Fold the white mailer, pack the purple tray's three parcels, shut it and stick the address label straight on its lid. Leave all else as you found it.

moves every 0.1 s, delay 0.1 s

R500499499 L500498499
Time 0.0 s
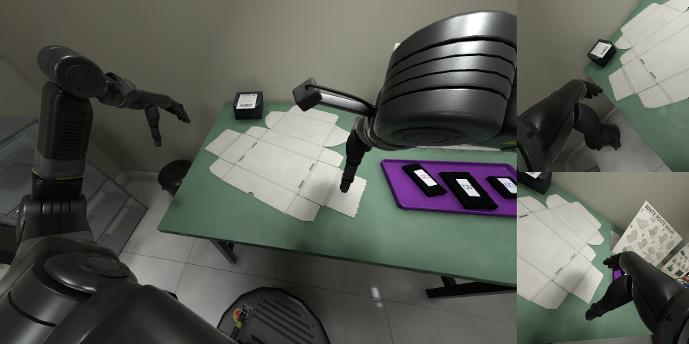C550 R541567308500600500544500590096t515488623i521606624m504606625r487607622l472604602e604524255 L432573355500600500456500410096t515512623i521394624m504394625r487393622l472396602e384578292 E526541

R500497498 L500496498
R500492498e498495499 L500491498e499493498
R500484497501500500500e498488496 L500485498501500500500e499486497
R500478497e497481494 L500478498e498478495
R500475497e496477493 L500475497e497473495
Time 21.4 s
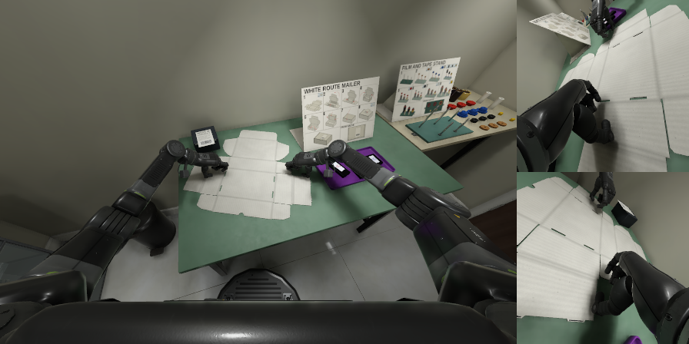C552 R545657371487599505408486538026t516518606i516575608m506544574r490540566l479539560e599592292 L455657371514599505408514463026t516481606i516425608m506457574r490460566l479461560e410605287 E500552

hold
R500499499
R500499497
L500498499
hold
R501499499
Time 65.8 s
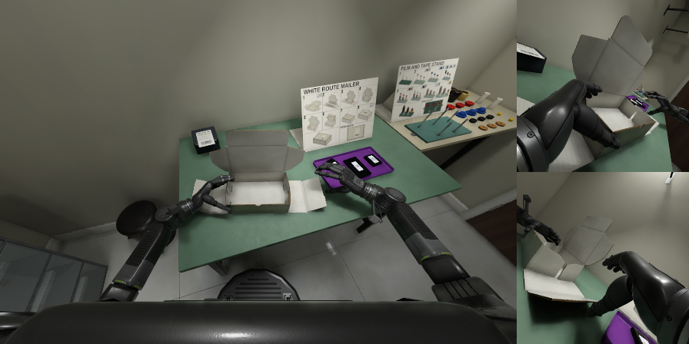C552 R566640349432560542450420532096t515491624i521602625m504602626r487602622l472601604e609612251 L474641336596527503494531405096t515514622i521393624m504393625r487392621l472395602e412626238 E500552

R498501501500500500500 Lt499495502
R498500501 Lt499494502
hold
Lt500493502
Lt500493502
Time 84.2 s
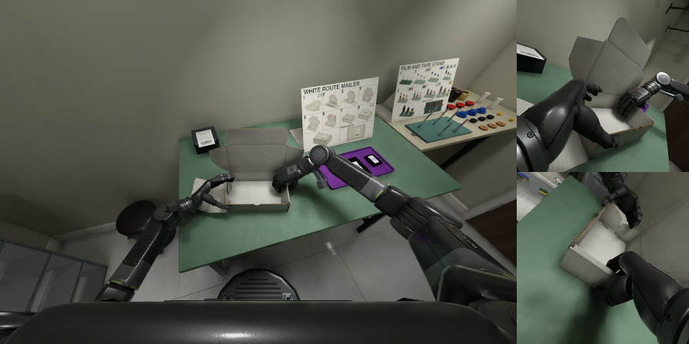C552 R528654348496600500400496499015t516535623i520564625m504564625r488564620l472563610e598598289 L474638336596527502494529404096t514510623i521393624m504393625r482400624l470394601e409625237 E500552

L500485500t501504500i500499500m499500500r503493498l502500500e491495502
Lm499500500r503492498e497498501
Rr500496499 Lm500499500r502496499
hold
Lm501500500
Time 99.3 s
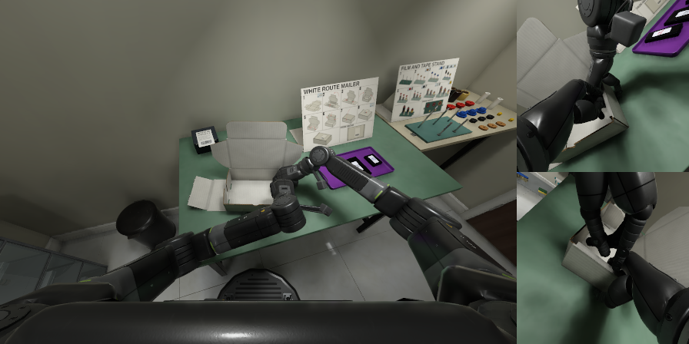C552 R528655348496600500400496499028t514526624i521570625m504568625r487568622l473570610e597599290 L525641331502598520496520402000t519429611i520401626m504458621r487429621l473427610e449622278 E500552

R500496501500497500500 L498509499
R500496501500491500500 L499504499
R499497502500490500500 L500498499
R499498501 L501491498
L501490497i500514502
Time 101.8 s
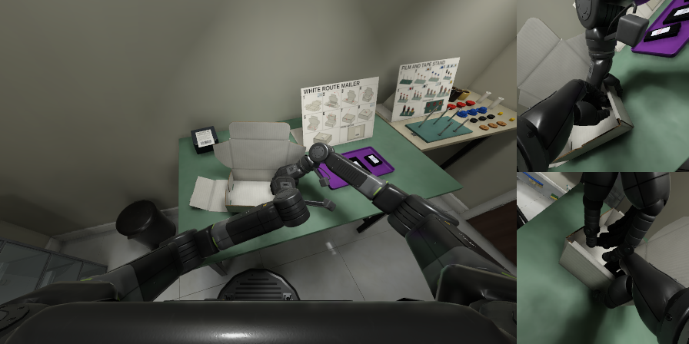C552 R528654347496600499401496489028t515525624i521568625m504568625r487568622l473570610e596598290 L525637330501599515495515401003t516456624i521425625m504450625r487449622l472447609e452621279 E500552

Li500505500
Rm500499500 Li500505500
Ri500496500m500499500 Li500505500
Rt501503500i500497500r500499500l500499500 Li500505500
R500499499500502500500t501509498i500493499m500498500 L501497497i500505500e499496506
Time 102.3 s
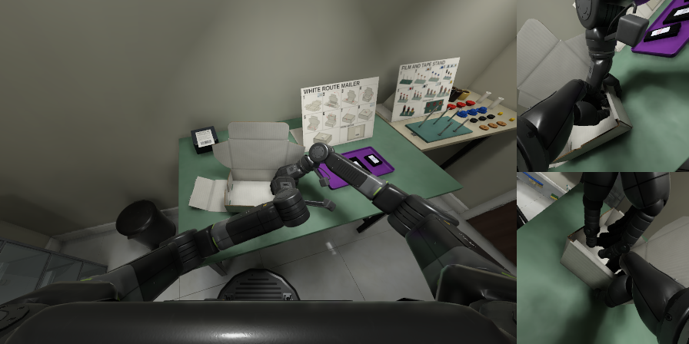C552 R528654347496600499401496489024t515529624i521568625m504567625r487563622l472565610e596598290 L525637330501599515495515401000t516456624i521433625m504450625r487449622l472447609e452621279 E500552

R503501497500506500500t502520493i500487496m500495498 L505492494500501500500i500505500e500492512
R505502495500509500500t504531487i500481493m500492497 L506490493i500505500e502491513
R506503494500511499500t504527488 L504493495i500505500e502495508
R505502496500509500500t504521491i499482494m500492498r500498500l500498500 L501497497i500505500
R502500497500505500500t504517493i498482494m500492498r500497500l500497500 Li500505500
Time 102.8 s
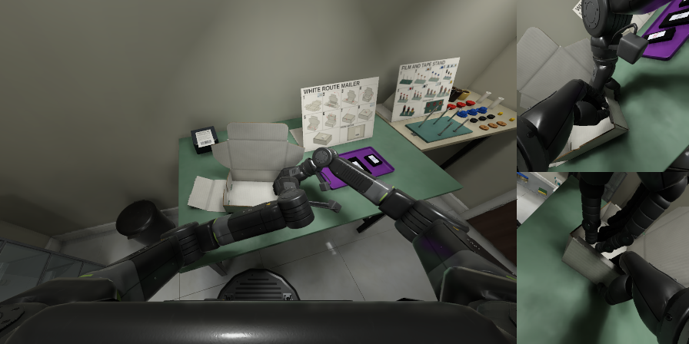C552 R530655346496600500400496501005t514542620i522562624m504562623r487562622l472564610e599598287 L528635328501599515495515401000t516456624i521441625m504450625r487449622l472447609e452618283 E500552

R500499499m501491498 Li500505500
Rt505520491i499482493m501491497r501496500l500497500 Li500506500
Rt506522491i500482493m501491497l500497500 Lt499499499i500505499
Rt506522490r501495498 Lt499496498i500503498m500501500
Rt506523490i498482493r500494498l500498500
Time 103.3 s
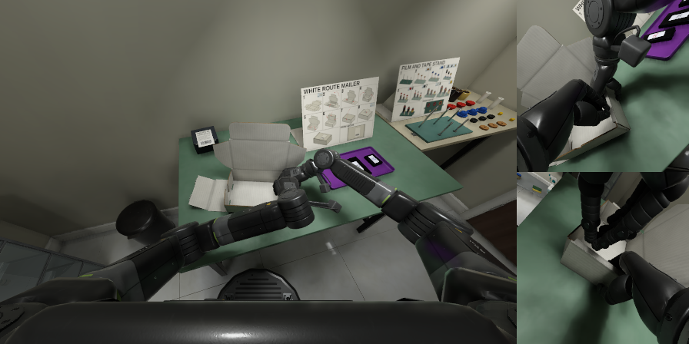C552 R531655346496600500400496504004t514540621i522559624m505559624r488560622l472560610e601598286 L528635328501599515494515401000t516457625i521446626m504450625r487449622l472447609e452618283 E500552

Rt506524489i498481492m500491496l500498500 Lt500495499i500502499
hold
hold
hold
L499503499
L499506499
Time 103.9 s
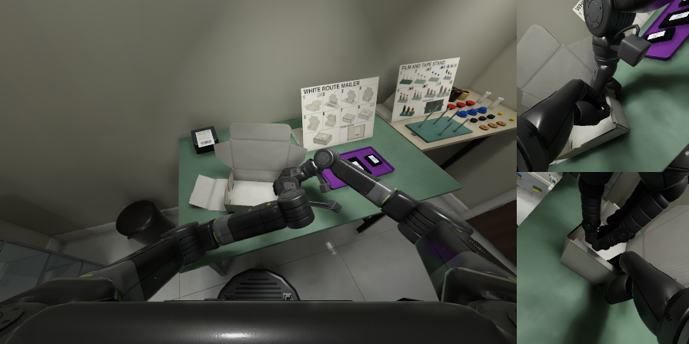C552 R531655346496600500400496504004t515540622i524558625m505558624r487558622l472558610e601598286 L528635328501599515494515401000t516456624i521445626m504451625r487449622l472447609e452618283 E500552

L499509499
Rr501495498l501500499 L499508500
L498511500t500491497i500506498m500502499
L497515500500500500500t502479490i499513495m500505497
R500500499500500500500 L496519501t504468482i498519491m501509495
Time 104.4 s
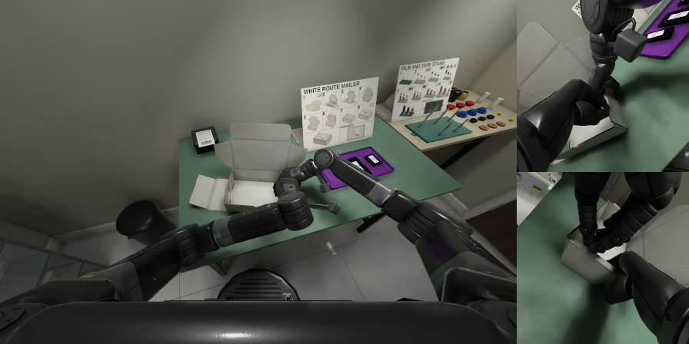C552 R531655346496600500400496504004t515540622i524558625m505558624r487558622l473558609e601598286 L528637328501599515494515401000t515455624i521445626m504450625r487449622l472447609e452619283 E500552

L496521502m501509495
Rt507524489i495481491l500499500 L495522504t504473484i497518492
L494521505t502480487i495512495m499508496
L494516503t501491494i495507497
Ri503483493 Li495506497m500504498
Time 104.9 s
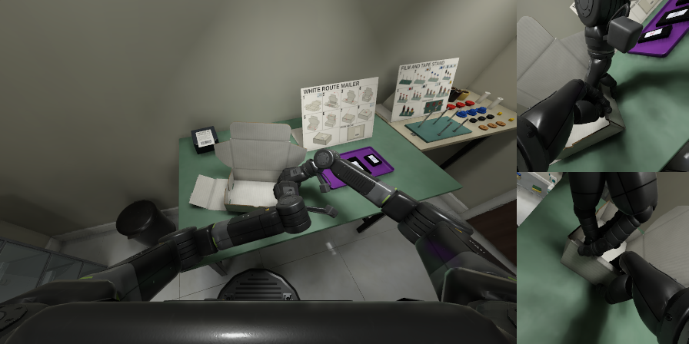C552 R531655346496600500400496504003t515540622i517558624m505558624r488558622l473558609e601599286 L528640328503599516494516402000t517433613i525455622m505455623r487449622l472447609e450620281 E500552

Lt501501502
Li497509495
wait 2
Rt505516494i501488496m500495498r500497499
Rt504508497i502492497m500498499r500498499
Rt503504499i502494498m500499499r500499499
Rt502502500i501496499m500499500l500501500
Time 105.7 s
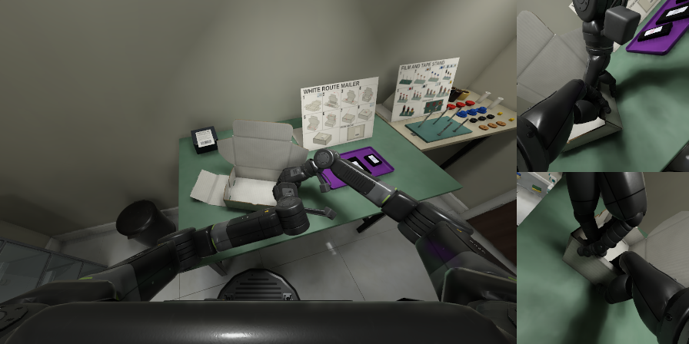C552 R531655346496600500400496504004t516540622i519559625m504558624r487557621l473557609e601598286 L528642328502599517493517402000t515427608i523454622m504456622r487449622l472447609e449620281 E500552

R499501498t501500500i500496499m499500500r500500499
Rt500499500i500497499r500501500
Ri500498500r500502501
Rt499498501i500499500l500501500
Rm501501501
Ri500499500r500499500
Rl500501500
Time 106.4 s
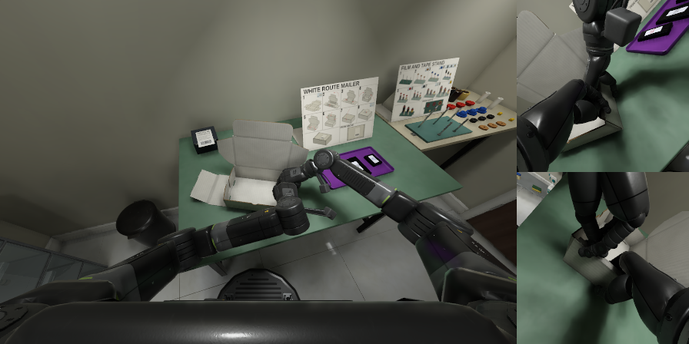C552 R531655346496600500400496504010t516536624i520560625m504560625r487559622l473559609e601599286 L528642328502599517494517402000t515427608i523454622m504456622r487449622l472447609e449620281 E500552

hold
Rt500499500
Rl500501500
Ri500499500
Rt500499500i500500499m500501500r500501500l500502500
Rt500496500i501503499m500504499r500505500l499505500
Rt500492501i501506500m500507500r500509500l500508500
Rt500492500r500509500l500508500
Ri500504500
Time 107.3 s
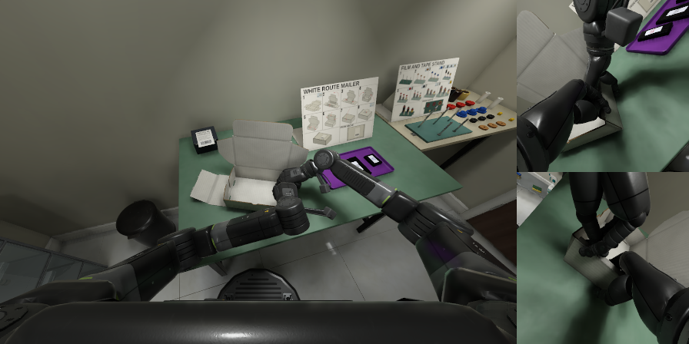C552 R531655346496600500400496504021t515529624i521566625m504565625r487564622l472567609e601599286 L528642328502599517494517402000t516427608i523454622m504456622r487449622l472447609e449620281 E500552

hold
Ri500501500
hold
R499498501
R499497501
R499496501500495500500 L496504502
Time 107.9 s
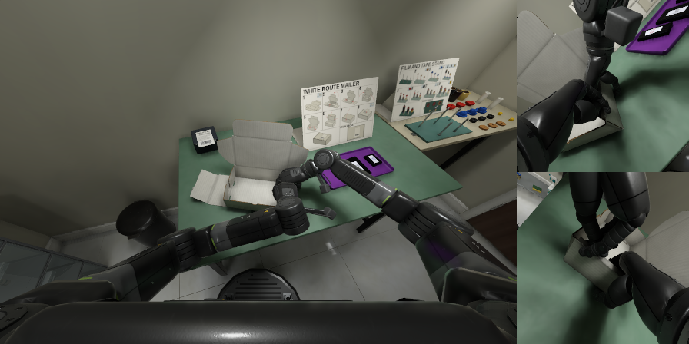C552 R531655346496600500400496504027t515526624i521568626m504567625r487568622l473570609e601599286 L528642328502599517493517402000t516427608i523454622m504456622r487449622l472447609e449620281 E500552

R499496501500488500500 L497499501
R498497501500487500500 L498492501
L500485501e505494507
L501484500
Lt503500501
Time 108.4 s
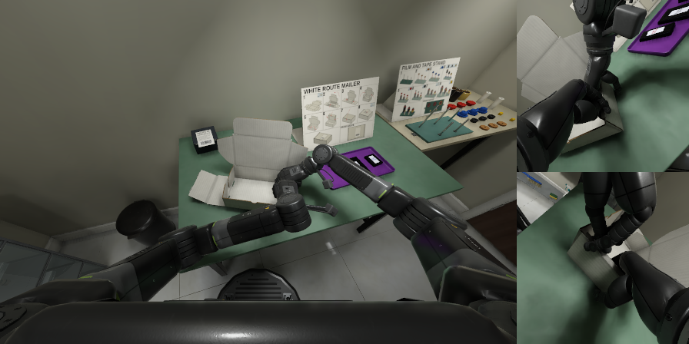C552 R531654345496600499401496490027t515526624i521568626m504567625r487568622l473570609e599598288 L528639328501599515494515401000t515428610i523454622m504457622r487449622l472447609e451619281 E500552

Lt503502502i497507496m501501499
L499498499t503505504i497505498m501500500
Lt502508505i498504498
Ri499499500 Lt502504503i498507496m500501499
Lt503501501i498510495m500502498
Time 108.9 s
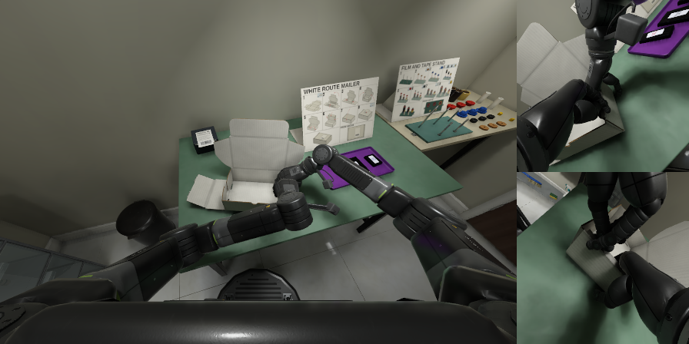C552 R531654345496600499401496491027t515526624i521569626m504567625r487568622l473570609e598598288 L528638328501599515494515401000t515428610i522453623m505456622r487449622l472447609e451619282 E500552

Rt500503501m500496500r500495500l500496500 L499500499t503500500
R500500499t500504501m500495500r500494500l500495500 L499503499
R500501499t500504500m500495500r500494500 L499506499
R500502499t500506500m500500499r500494500l500495500 L500507499
Rt500506499r500494500l500496500 L501506499t502504503i497505497m500500501
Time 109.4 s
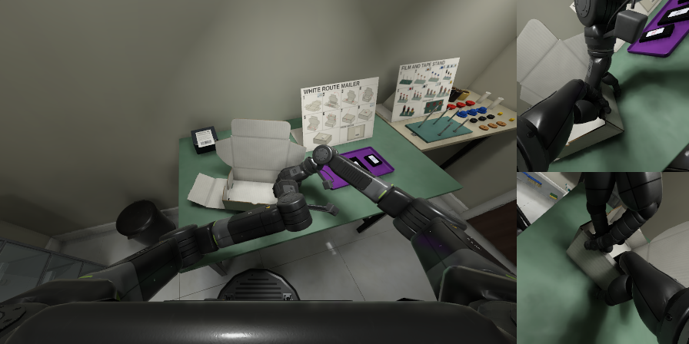C552 R531655345496600499401496491022t515529625i520568626m504564626r487562622l473565609e598598288 L528639328501599515494515401000t515428610i523455622m504457621r487449622l472447609e451619282 E500552

R499501499t500505500i501500500r500494500l500496500 L502505499t502508506i497503499m500499501
Rt500505500r500499499l500496500 L502503499
Rl500496500 L502501499t502507506i498505498e501498504
Rt500505500l500496500 Lt503505504i498508496m501501499e500496507
Rt500505500l500496500 L500499499t504502502i498510495m501502499
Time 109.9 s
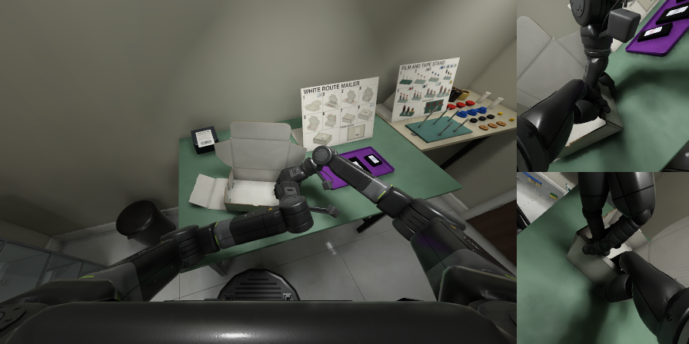C552 R531655345496600499401496491015t515537625i521568626m504565625r487559621l472559609e598598288 L529641328501599515494515401000t514428610i522452623m504456622r487449622l472447609e452619282 E500552

Rt500505500l500496500 L500499499t503506504i498508496m500501499
Rt500508497i499494499m500499500r500501500l500506500 Lt502508506i498506497
Rt502520490i499487496m500495498
Rt504531483i499482494m500492497r501499499 Lt503505504i498508496
Ri499484494m500493497r501495498l500502500 Lt503508506i499506497m501500500
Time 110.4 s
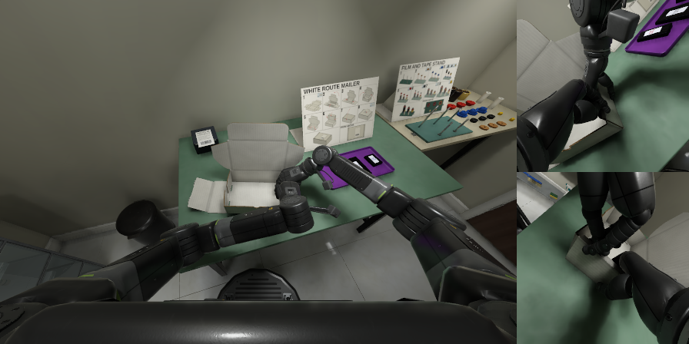C552 R531655345496600499401496490005t516544623i521564625m504563624r487561622l472562609e598598288 L529641327501599515494515401000t513428610i521452623m504456622r487449622l472447609e451618283 E500552

Ri499484494r501494498l500499500
R498497500m500493498
Lt503507505
Rm500494498l500499500 Lt503504503i498508496m500501499
Lt503502501i498510495m500502498
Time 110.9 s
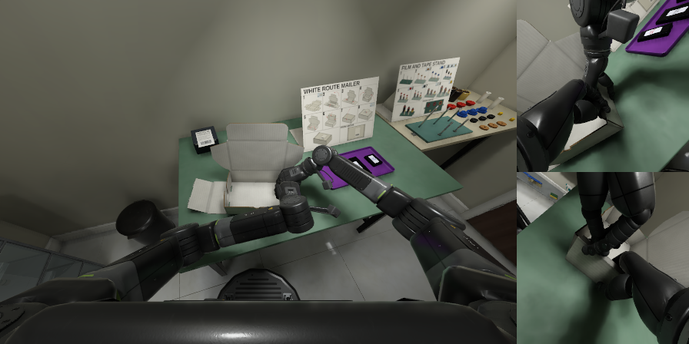C552 R531655345496600499401496490004t516544623i520563624m504562624r488560621l472561609e598598288 L529641328501599515494515401000t515428610i522452623m504456622r487449622l472447609e452618283 E500552

Lt503500500i498511494
Lt504500501
L499498498t502506504i497505497m500499500r500498500l500498500
L499496497t500522511i497494502m500492502r500493500l499493501
L499493496t499537514i498485504m500488503r500489500l501493500
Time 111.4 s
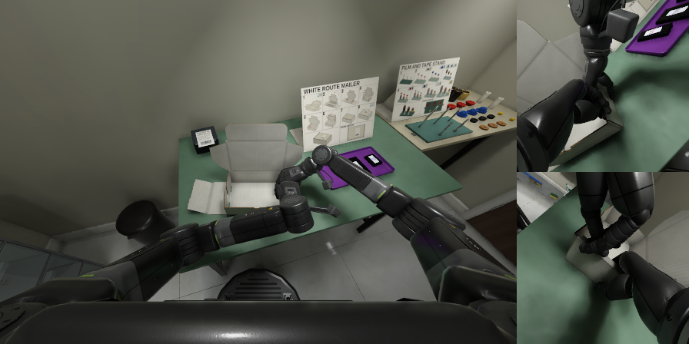C552 R531655345496600499401496490004t516544623i520563624m504562624r488560621l472561609e598598288 L529641327501599515494515401000t516428610i523455621m504456622r487448622l472446609e451618283 E500552

L499490496t499536514i499485504m499487503r500489500l500491500e500495507
L500487495i500482503m500486502l500493500e500492511
L499486495t499534514i500479503m500485502l500495500e500491512
Rt503526486 L499486495t499532513i500478503m501484502e501493509
Re501497501 L499487496t500528510i500490502m501490502
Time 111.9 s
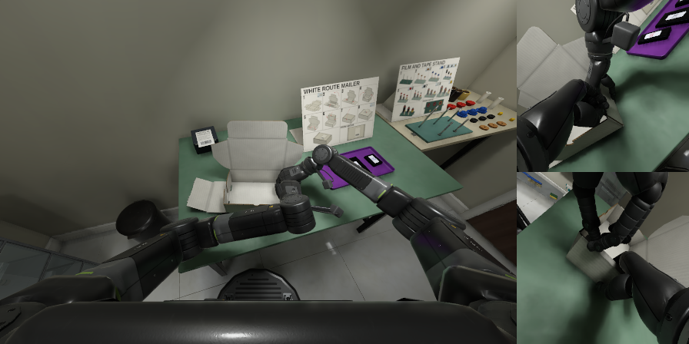C552 R531655346496600499401496490003t516544623i520563624m504562624r488560621l472561609e598598288 L529636326501599515494515401000t514452620i522436625m503439624r487436622l472435609e451616286 E500552

L499489497i500503500m501499501
L499491497t501505501m500504500e501495506
Li499505500e499494509
L498497499t501500500i499503500
L498498499e499495506
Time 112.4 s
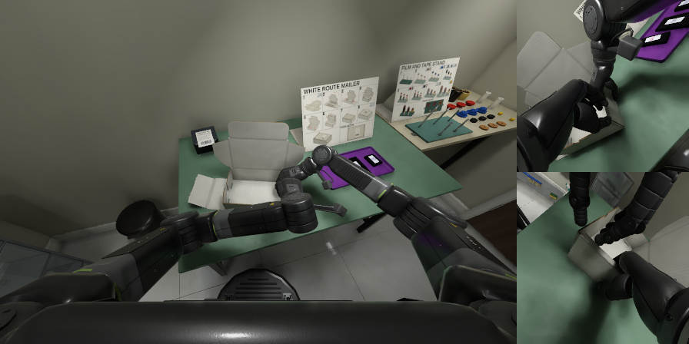C552 R531655345496600499401496490003t516544623i520564625m504562624r488559621l472561609e598597289 L529632325501599515494515401019t514470625i522436626m504436626r487436622l472434609e452613289 E500552

hold
hold
hold
L496500501501501500500t500494500i500505500m500504500r500504500l500504500
Rt502525487i501484494m501493497 L493501503t500493500i500506500m500505500r500505500l500505500
L491501504501501500500t500493500i500506500m500506500r500505500l500505500
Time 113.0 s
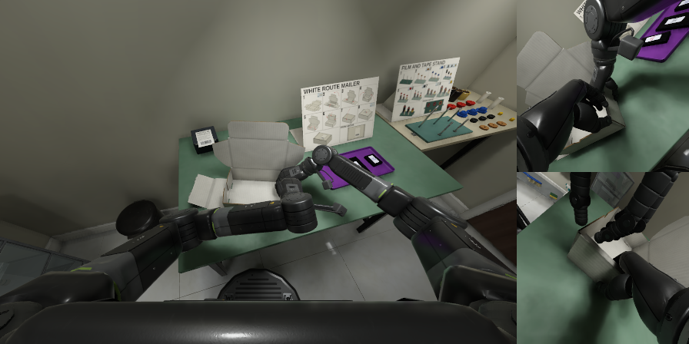C552 R531655346496600499401496490003t516544623i520563625m504562624r488559621l472561609e598597289 L529632325501599515494515401016t515469625i521438626m504437626r487437622l472435609e451612291 E500552

L492501504501501500500t500493500i500506500m500506500r500505500l500505500
L493500503t500494500i500506500m500506500r500505500l500505500
L494500503501501500500t500495499i500506499m500506499r500505500l500505500
L496500501501500500500t501495498i500503499m500501499r500506500l500505500
L497500500501500500500t502484494i499508497m500503498
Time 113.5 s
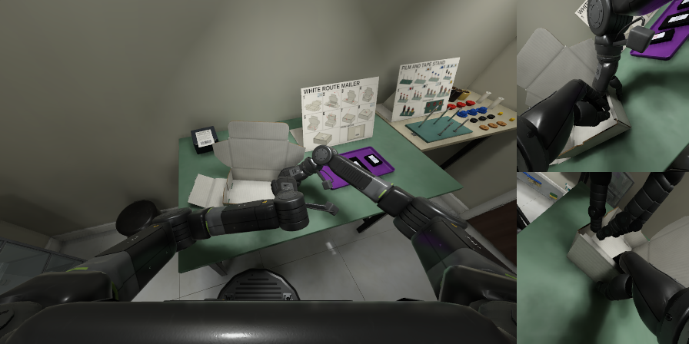C552 R531655345496600499401496491003t516544623i521563625m505561624r488559621l472561609e599597288 L525633327501599517492517402000t515459625i521447626m504447626r487445622l472444609e446612291 E500552

Lt502481492i499509496m500503498
L499499499t501492497i499505498m500501500
Lt501498500i500503499m500500501
L500501499
L500504499t501498499i500503499
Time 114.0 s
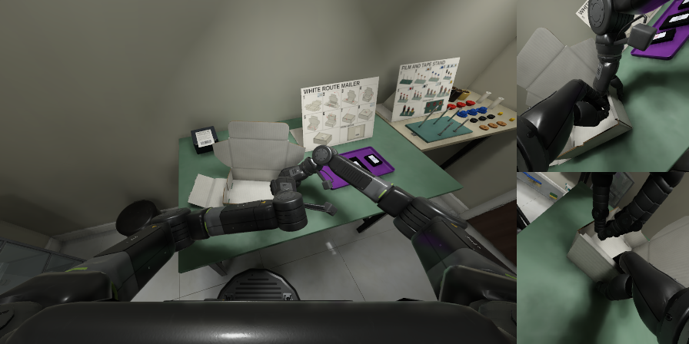C552 R531655345496600499401496491003t516544623i521563625m505561624r488559621l472561609e599597288 L525633327501598517492517402000t514456624i521447626m504447625r487449622l472447609e446612291 E500552

L500507499
L499508499
L499509499
L498510499
L497511499
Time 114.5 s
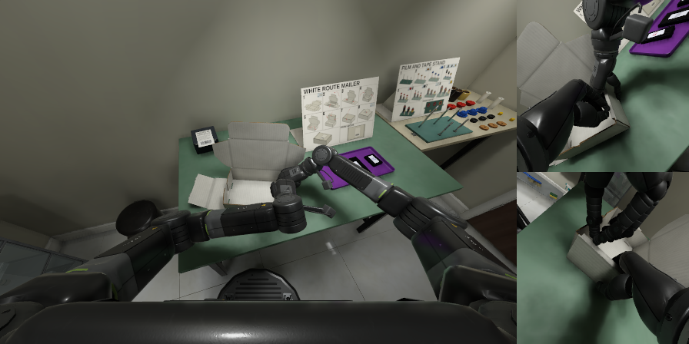C552 R531655345496600499401496491003t516544623i521563625m505561624r488559621l472561609e599597288 L525637327501598517492517402000t514457624i521447625m504448625r487449622l472447609e446613290 E500552

L496513499
L496515498
L495517498
L495518497
Rt501524488 L495519497
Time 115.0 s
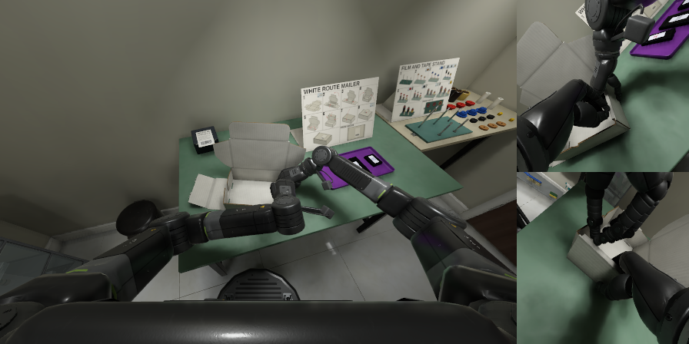C552 R531656346496600500400496491004t516544623i521563625m505561624r488559621l472561609e599598289 L525637328503598520493520402000t514457624i521449625m504448625r487449622l472447609e445614289 E500552

hold
L495519498i500501500
Lt501497499
hold
hold
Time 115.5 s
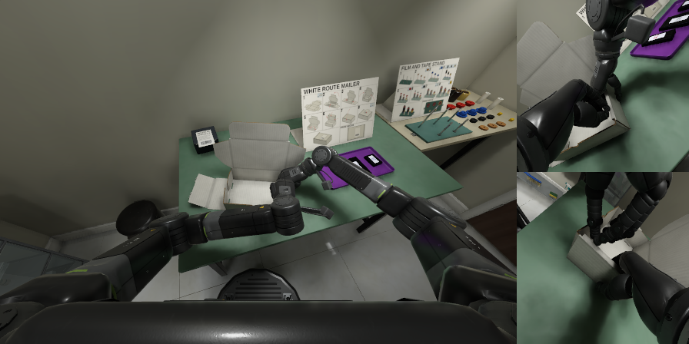C552 R531656346496600500400496491004t516544623i521563625m505561624r488559621l472561609e599598289 L525637328504598520493520402000t514458624i521449625m504448625r487449622l472447609e444614289 E500552

Rt500518492i499488496m500495498r500497499
Rt498511496i500492498m500497499r500498499 Li501500500
Rt498507498i500494499m500498499
Rt499505498i500496499m500499499r500499499
Rt500504498i500497499r500499500
Rt500503499i500498499m500501500r500501500 Li499500500
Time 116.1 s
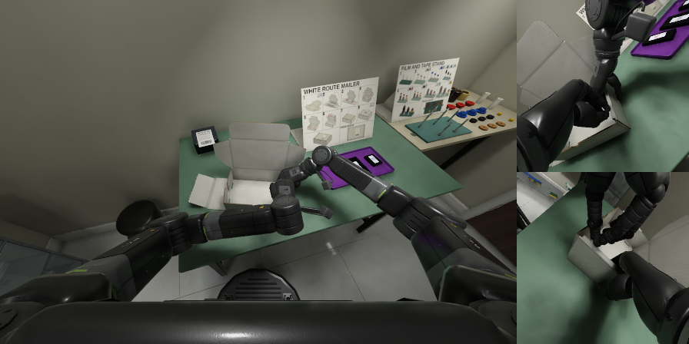C552 R531655346496600499401496491006t515542624i521564625m505562624r488559621l472561609e599598289 L525638328504598520493520402000t514457624i522448625m504448625r487449622l472447609e444614289 E500552

Rt500502499l500501500
Ri500499500m500501501
Rm499501501r500501501
Rt500501500i500499500
R498499501t500500501i500499499m500499499r500499500l500499500
R497499501t500499500i500501499m501500499r500500499l500501500
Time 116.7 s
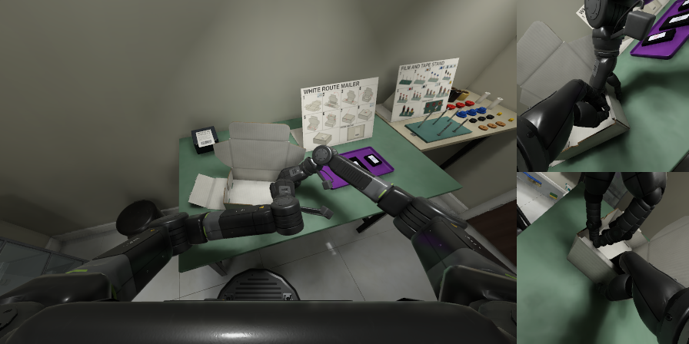C552 R531655346496600500401496491008t515541624i521565625m504563625r488560622l472562609e599597289 L525638328504598520493520402000t514457624i521448625m504448625r487449622l472447609e444614289 E500552

R496498501t500498500i500502500m501502500r500501499
R496497501t500498499i500503500m500503500r500503500l500503500 L497515498
R497496501t500498499i500503500m500504500r500504500l500503500 L498511498e501499501
R499496501t500490499i500505500m500506500r500506500l500507500 L498504498t500497499i500501500
Rt500487500i500503501m500504501r500506501l500506500 L499497499
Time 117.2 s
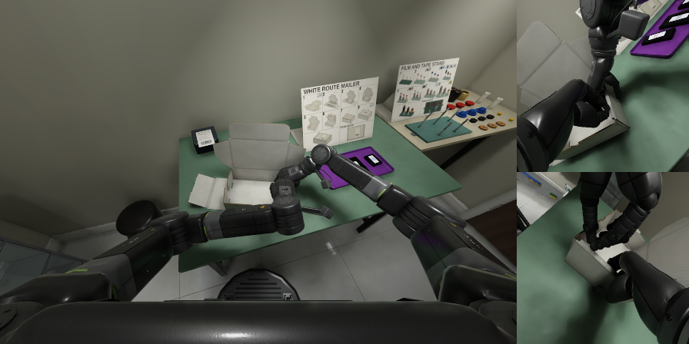C552 R529653346496600499401496490017t515536624i521568625m505566624r488563621l473565609e598597290 L525638328503598519493520402000t514457624i522447625m504448625r487449622l472447609e445614290 E500552

Rt500489500i500501501m500502501 L499493499
Rt500496500i499498500m499498500
Rm499498500
Rt500502500i500498499m500501500r500499500l500499500 Lt501497499i500502499
R499500499t501507499i500496499m500501500r500496500l500496500
Rt501512498i500494499m500499500
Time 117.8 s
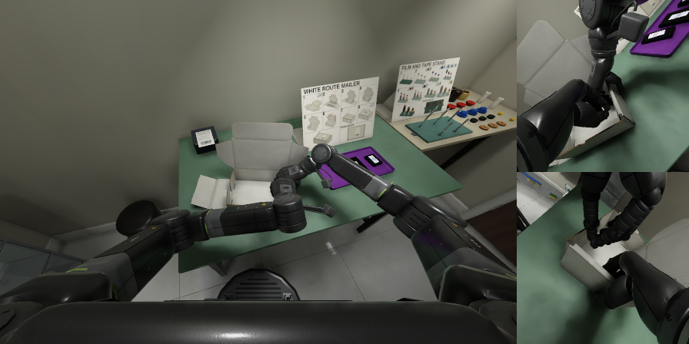C552 R530653346496600499401496491030t515524624i521570625m504568625r488568622l473570609e598597289 L525636327501598517492517402000t514456623i522447626m504448625r487449622l472447609e446613290 E500552

Rt501516496i500491498m500497499 L500499499
Rt501513497
R499500499t501507498r500499500l500499500 Li499503499
Rt500503500i499495499
Rt500501500
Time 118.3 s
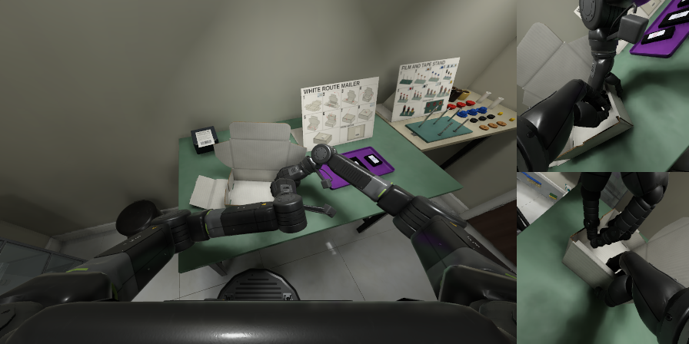C552 R530653346496600499401496491021t515532623i521568625m504567624r488564622l473566609e598597289 L525636327501598517492517402000t514456623i522447625m504448625r487449622l472447609e446613290 E500552

Rt500499501i500497500m500500501
Rt500499500m500501501 L499499499
Rt500498500i500498500
L503497499500499500500
Rt500499500i500499500m500501500 L506497499
